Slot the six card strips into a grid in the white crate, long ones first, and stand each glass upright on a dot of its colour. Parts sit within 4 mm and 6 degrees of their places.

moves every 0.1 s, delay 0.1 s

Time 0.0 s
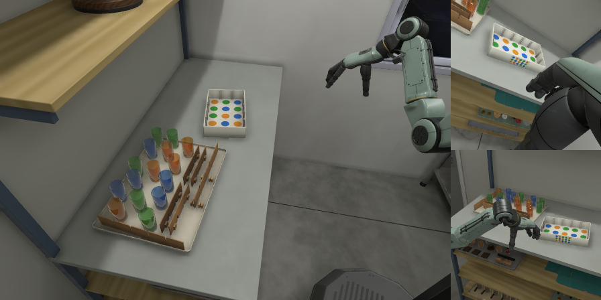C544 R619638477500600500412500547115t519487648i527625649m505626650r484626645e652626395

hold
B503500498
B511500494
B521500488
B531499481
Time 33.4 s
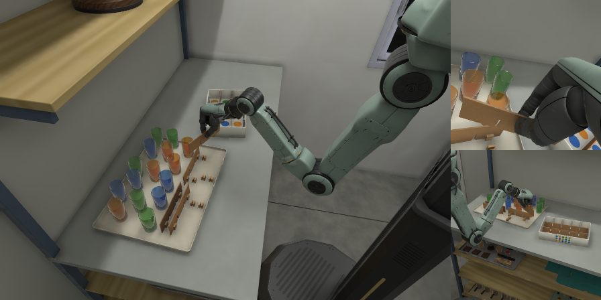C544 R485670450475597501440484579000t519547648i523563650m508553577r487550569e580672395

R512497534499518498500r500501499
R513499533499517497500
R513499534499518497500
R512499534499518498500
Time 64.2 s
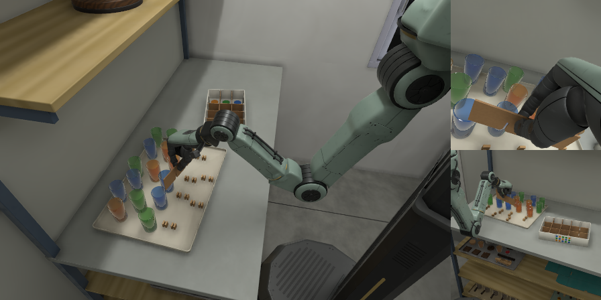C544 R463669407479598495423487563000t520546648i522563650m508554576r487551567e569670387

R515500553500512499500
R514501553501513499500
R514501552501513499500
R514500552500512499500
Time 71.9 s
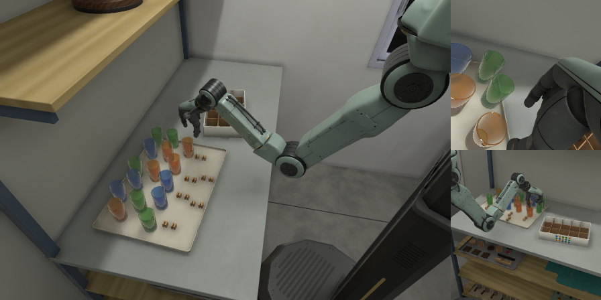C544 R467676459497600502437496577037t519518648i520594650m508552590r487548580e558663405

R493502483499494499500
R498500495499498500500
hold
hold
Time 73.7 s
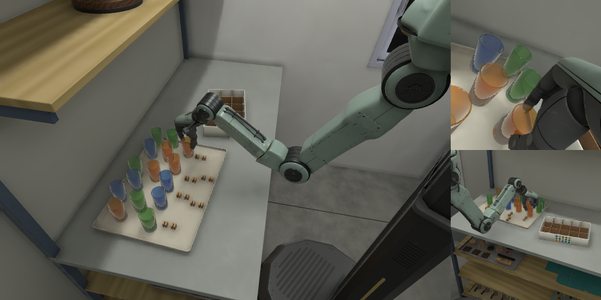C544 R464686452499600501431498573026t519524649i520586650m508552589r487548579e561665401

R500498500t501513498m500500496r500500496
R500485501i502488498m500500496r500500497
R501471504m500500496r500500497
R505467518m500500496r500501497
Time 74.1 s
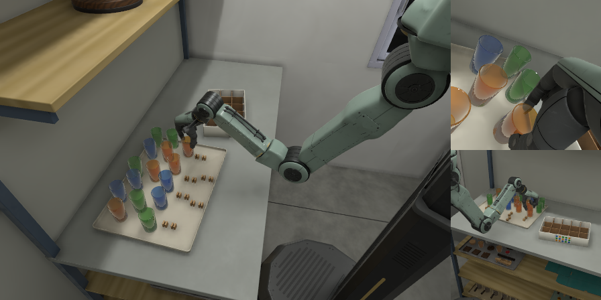C544 R464683453499600501431498573025t519525648i520585649m508552584r487549574e560664402

R508470535
R511478546m500500496r500501497
R513486550
R513491551m500501497r500501497
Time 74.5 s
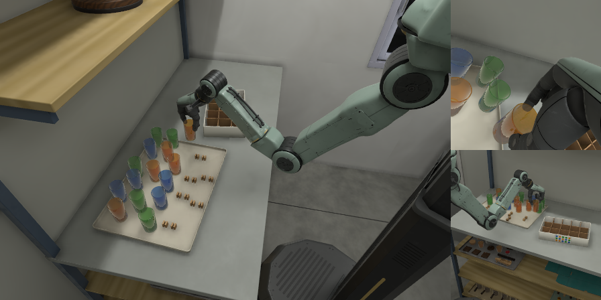C544 R468671466499600501431498573025t519525648i520585650m508552579r487550571e556660410

R512493551
R513496552
R513497553m500501499r500501499
R513498552
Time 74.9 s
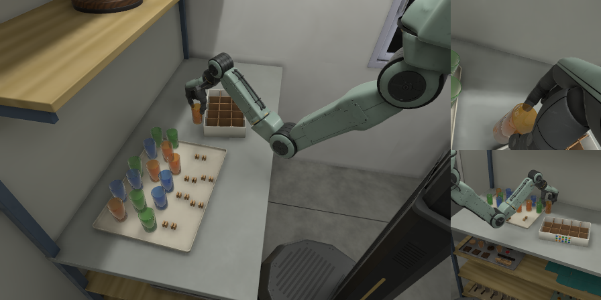C544 R474668489499600501431499573026t519525648i520585650m508553576r487551568e555655423

R513499552
R513499551
R513499551
R513500552
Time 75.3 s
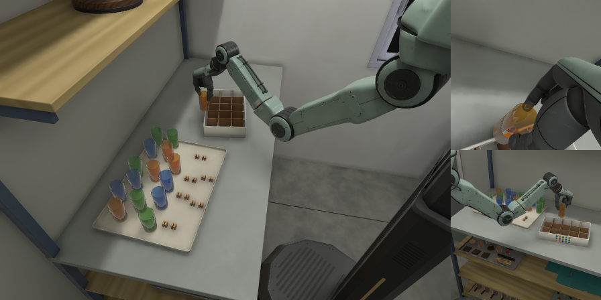C544 R479667513499600501431499573026t519525648i520585650m508554576r487551568e556647436

R513500552
R513499552
R512499550
R510501542
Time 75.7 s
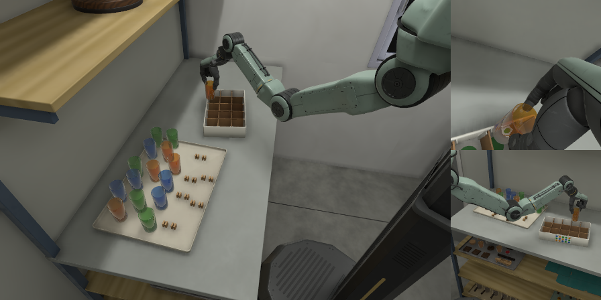C544 R486667536499600500431499573026t519525648i520585650m508554576r487551567e557636449

R508502532
R504501517
hold
hold
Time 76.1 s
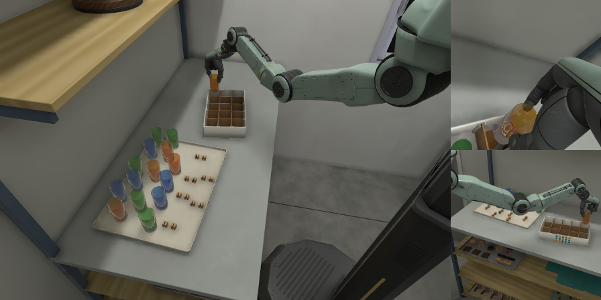C544 R490668551499600501431499573026t519525648i520585650m508554576r487551567e558625459

hold
hold
hold
R499511501499500500500
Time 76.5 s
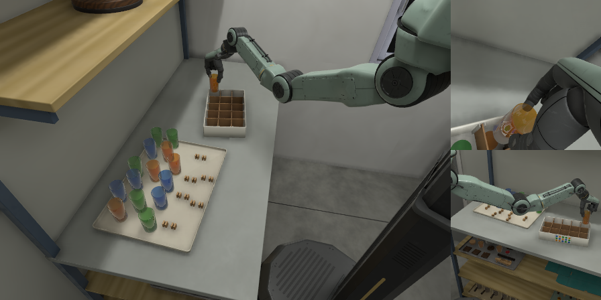C544 R489668550499600501431498573026t519525648i520585650m508554576r487551567e558626458

R499521502499500499500
R500528501499500499500
R499529500
R500525500
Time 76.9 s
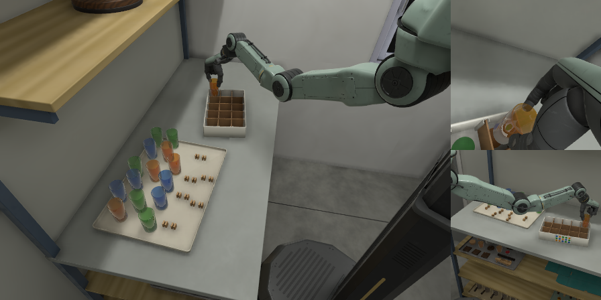C544 R489676551500600500431500573026t519525648i520585650m508554576r487551567e558625459

R500518500
R500511500
R500506500
hold
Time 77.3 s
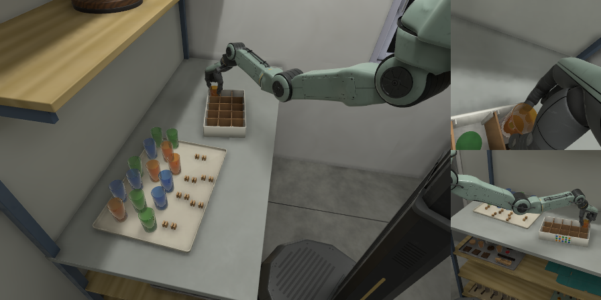C544 R489685551500600500431500573026t519525648i520585650m508554576r487551567e558625459

hold
Rt501510499i501492499
R500500500t500503500i500497500
Rt500499500i500501500
hold
Rt500499500
Rt500499500i500501500
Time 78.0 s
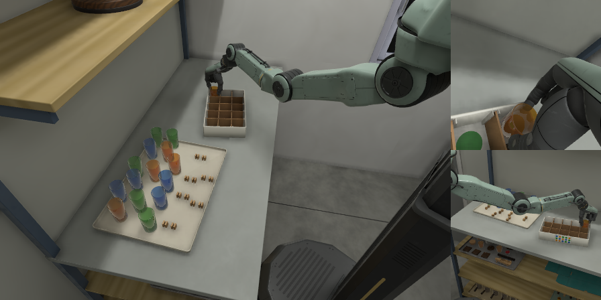C544 R489685551499600500431500573028t519523649i520586650m508554576r487551567e558625459

Rt500497500i500503500
Rt500494500i500508500m500499504r500499503
R500499500t500495500m500498508r500497507
R499490497t500498500m500499510r500497509
R496479492i499504500m500499508r500498508
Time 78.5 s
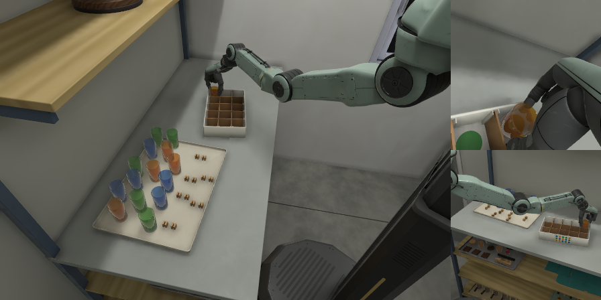C544 R489685551499600500432500573036t519518649i520593650m508552581r487549572e558625459

R490480480500501500500i499501500m499500506r500500505
R483487467r500500503
R479494458500501500500
R477497453500501500500m500500501r500500501
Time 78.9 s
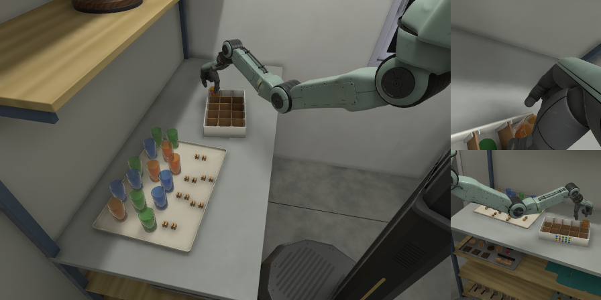C544 R483677540499600500432499574036t519518649i519595650m508552589r487548579e557632452

R476499451500501500500
R476499451500502500500
R476499451
R475499451499501499500
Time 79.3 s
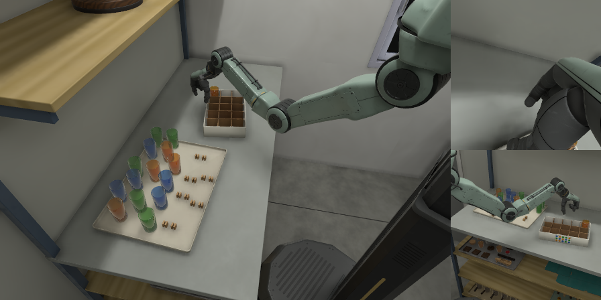C544 R473676519498600501434498575036t519518649i519595650m508552589r487548579e554643439

R475500451500501499500
R476501451500501500500
R476500451500501500500
R476500452500501500500
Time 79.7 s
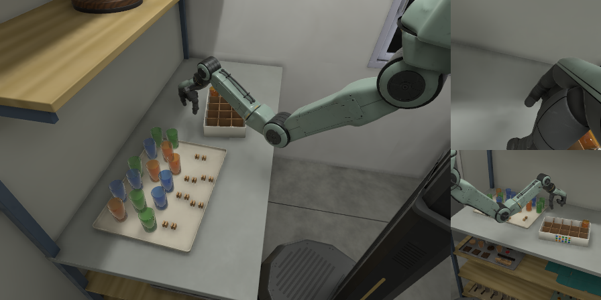C544 R462676497499600502436498577036t519518649i519595650m508552589r487548579e550649427

R476500452500502500500
R476501451
R478501455499501500500
R482501464
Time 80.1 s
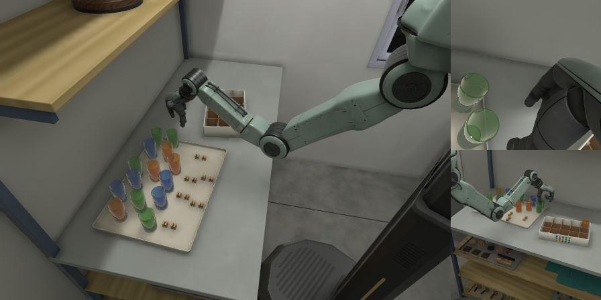C544 R451676475499600502437497578036t519518649i519595650m508552589r487548579e545651416

R488502475
R494501489500500500500
hold
hold
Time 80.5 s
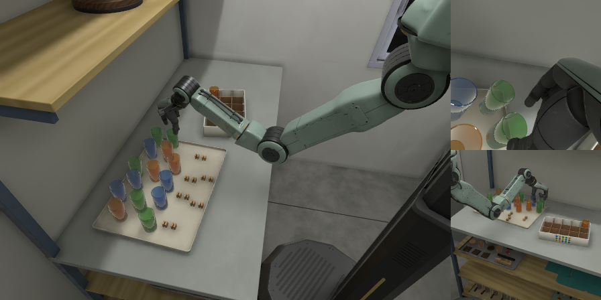C544 R447677466499600502438498579036t519518649i519595650m508552589r487548579e543651410

hold
R501509500
R501517500
R501518500
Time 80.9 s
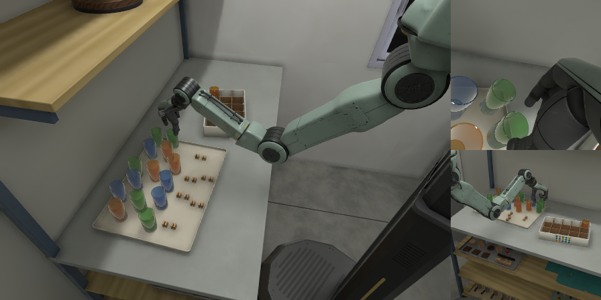C544 R447680466499600502438498578036t519518649i519595650m508552589r487548579e543652410

R500514500t500502500i500498500
R500511500t500505500i500495500
R500507500
R500503500t500504500i500495500
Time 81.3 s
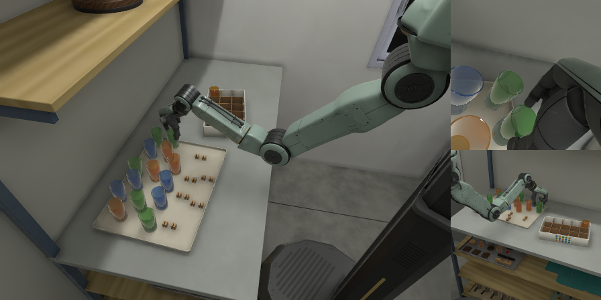C544 R447685466499600502438498578032t519521649i519592650m508552589r487548579e545653410

Rt500504500i500495500
Rt500504500i500495500
Rt500504500i500495500
Rt501500500i500499500
Rt501504499i501495499m500501499r500500499
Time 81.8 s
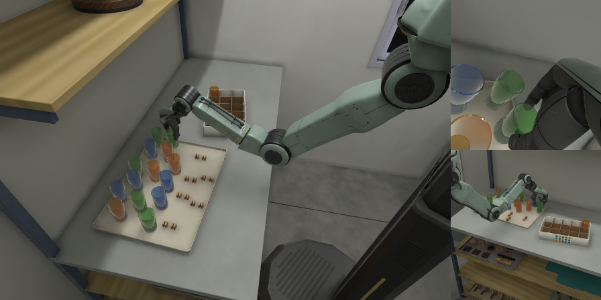C544 R447686466499600502438498578026t519525649i519588650m508552589r487548579e545653410

Rt501509498i501490498m500500497r500500497
Rt501513498i502487498m500500496r500500496
R500497500m500500496
R501484500t500513498m500500496r500500497
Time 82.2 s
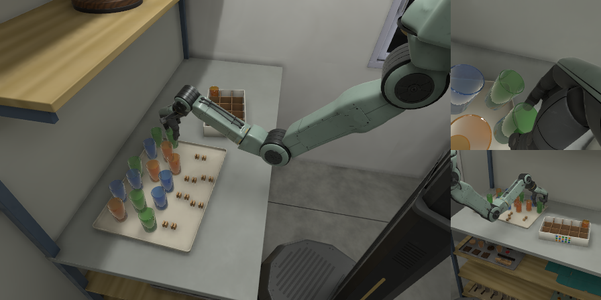C544 R447686466499600502438498578025t520526648i520586650m508552586r487548577e545653410

R502469503i501488498m500500496r500500497
R509462513m500500496r500500497
R517463525500499500500m500500496r500501497
R524470536m500500496r500501497
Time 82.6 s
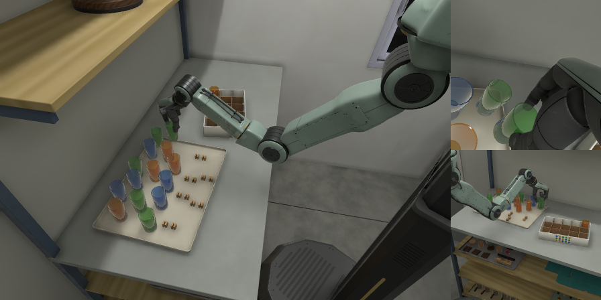C544 R448675468498600502438497578024t519526649i520586650m508552581r487548573e543651412

R528479542499499500500
R530487545499498500500m500501497r500501497
R531491545
R531493545500499499500
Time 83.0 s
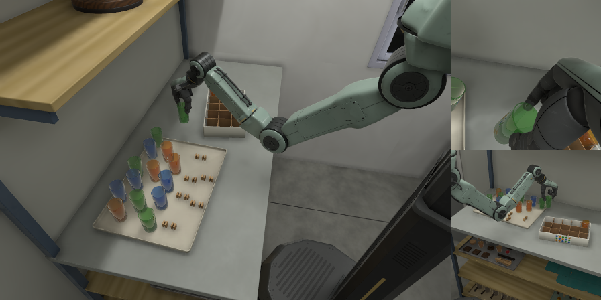C544 R460665486498600501436498577024t519526649i519586650m508553577r487550570e547649422

R531495546501499499500m500501499r500502499
R531498546501499500500
R531499546500499500500
R531499545500499500500
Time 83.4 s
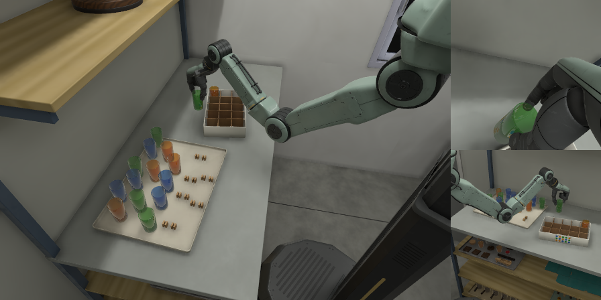C544 R474663507499600502435498576025t519526649i519586650m508554576r487552568e552647433

R531500545
R531500545501499500500
R531499545
R531499545500499500500
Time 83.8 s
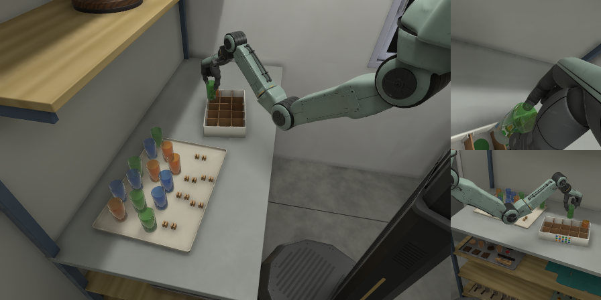C544 R488662527499600502433498575025t519526649i519586650m508554575r487552568e559642444

R530500544500498500500
R525501538
R519502529
R510501515501500501500
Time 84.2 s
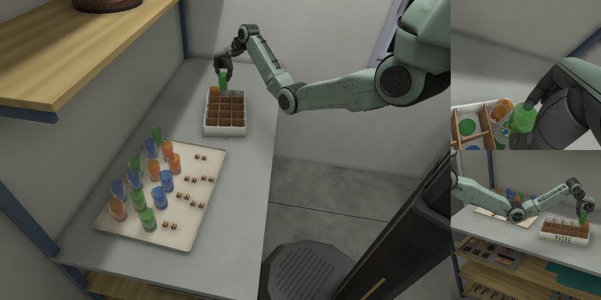C544 R502663546499600501432499573025t519526649i519586650m508554575r487552568e565634455

R503500503
hold
hold
R500513500
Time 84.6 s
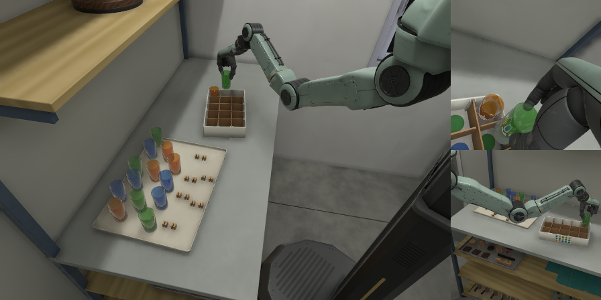C544 R504663550498600501432498573025t519526649i519586650m508554575r487552568e566633457

R500526500
R501534500
R500536500
R500533499
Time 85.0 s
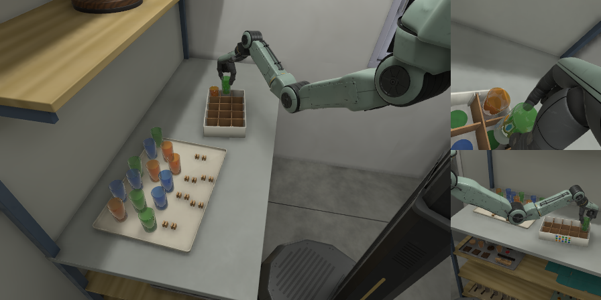C544 R504673550498600501432498573025t519526649i519586650m508554575r487552568e567635456

R500526499
R500516500
R500508500
R500503500
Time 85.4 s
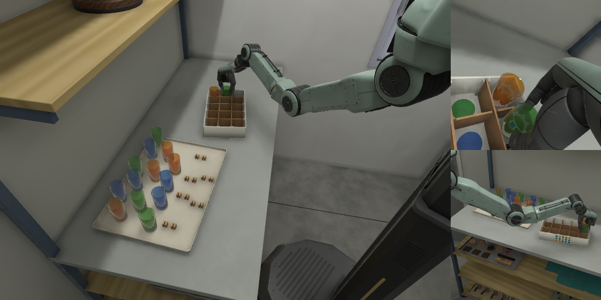C544 R504685550498600501432498573025t519526649i519586650m508554575r487552568e568638454

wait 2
Rt501506499i501494499
R500499500t499500500i500499500
Rt500499500i500501500
hold
Rt500499500i500501500
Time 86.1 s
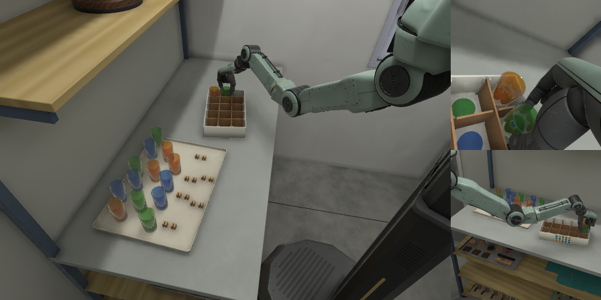C544 R504685550498600502432498573028t519524649i519588650m508554575r487552568e568638454

Ri500501500
Rt500495500i500505500m500500501r500500501
Rt500494500i500506500m500499506r500498505
Rm500499507r500497508
R499491498m500500507r500497508
R497478495t501499500m500500507r500499506
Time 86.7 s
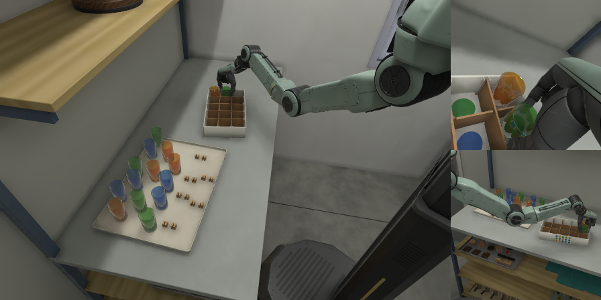C544 R504685550498600502432498573036t519519649i519594650m508553580r487550572e568638454

R487477483m500500506r500499504
R475485468m500499505
R468493459
R467497458r500500501
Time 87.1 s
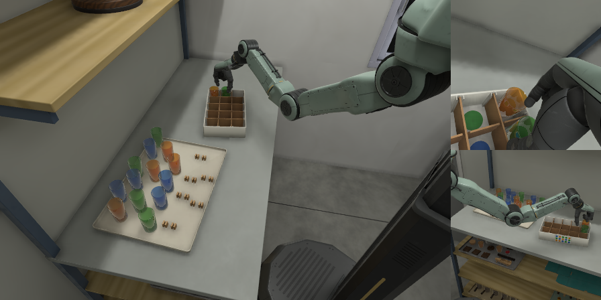C544 R499677543498600502432497573037t519518649i519594650m508553588r487548579e565641450

R467499458m500500501
R468500458
R468500458
R467500458
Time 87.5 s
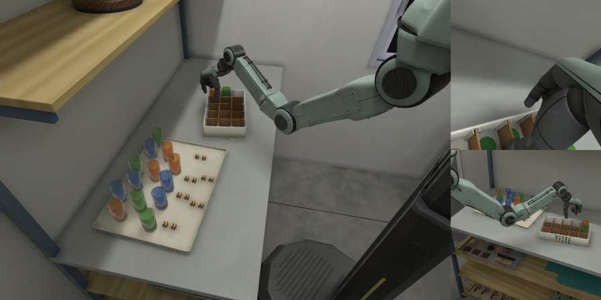C544 R484676524498600502432497573037t520518649i519594650m508552589r487548580e559647439

R467500459
R468501459
R468500459
R468499459
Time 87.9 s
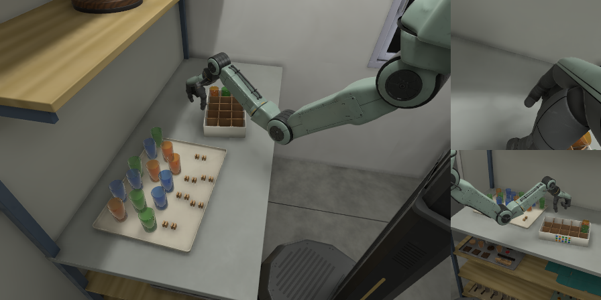C544 R469676505498600502432497573037t520518649i519594650m508552589r487548580e553649430

R468500458
R468500458
R468500459
R468500459
